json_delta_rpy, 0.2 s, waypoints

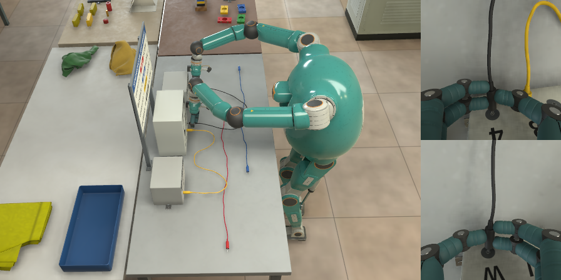R 604 -247 890, 9 22 -97, -19 96 20, 6, tips 0 -13 129, 12 11 129, -12 9 131. L 575 27 888, 10 14 -98, 1 99 15, 5, tips 0 12 129, 12 -9 130, -12 -9 130. Base. Camera 285 1484 2385, 10 -67 -74, -99 -10 -4

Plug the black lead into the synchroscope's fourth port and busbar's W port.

{"right": {"position": {"x": 5.0, "y": 0.7, "z": 0.0}, "rotation": {"roll": -0.1, "pitch": -0.1, "yaw": 0.0}, "grip": 0.00, "thumb": {"thumb_x": 0.0, "thumb_y": 10.9, "thumb_z": -6.5}, "index": {"index_x": 0.0, "index_y": -9.9, "index_z": -5.8}, "middle": {"middle_x": 0.0, "middle_y": -9.0, "middle_z": -4.3}}, "left": {"position": {"x": 6.3, "y": 1.1, "z": -1.0}, "rotation": {"roll": 0.0, "pitch": -0.1, "yaw": 0.0}, "grip": 0.00, "thumb": {"thumb_x": 0.0, "thumb_y": -15.7, "thumb_z": -10.5}, "index": {"index_x": 0.0, "index_y": 12.2, "index_z": -8.0}, "middle": {"middle_x": 0.0, "middle_y": 14.9, "middle_z": -8.6}}, "base": {"forward": 0.2, "left": 0.0, "turn_left": 0.0}}
